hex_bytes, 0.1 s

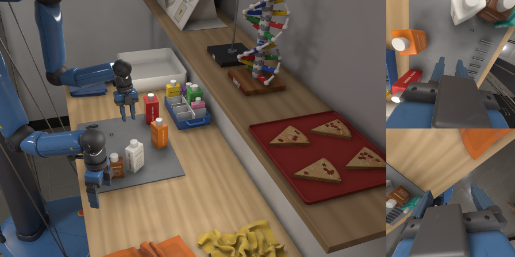R -270 939 895, 0 100 0, -18 0 -98, 94. L -243 954 1363, 7 99 -14, -92 1 -40, 30. Base. Camera 1133, 2 59 81, 100 -4 0

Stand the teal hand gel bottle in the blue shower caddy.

8008008008008008000008B58AE8337D480E8E0AD4800800800
